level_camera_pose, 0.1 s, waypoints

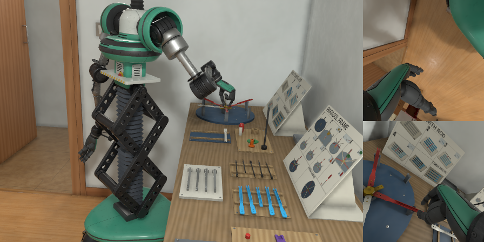R 266 548 1886, 4 100 3, 99 -4 -15, 7, tips 15 31 124, 15 63 126, 7 44 74, -10 40 66, -21 39 59. L -556 938 1981, -60 51 -62, 1 -76 -65, 96, tips 15 12 123, 21 -106 124, 4 -106 125, -13 -107 122, -28 -104 102. Base. Camera 1426, 1 33 94, 100 -4 0
R567637722504600503599496485007t500500500i500500500m500500500r500500500l500500500 L361734745440551438501424435096t500500500i500500500m500500500r500500500l500500500 B500500500

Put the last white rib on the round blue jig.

R566636706505600505599496485008t500499500i500499500l501500500
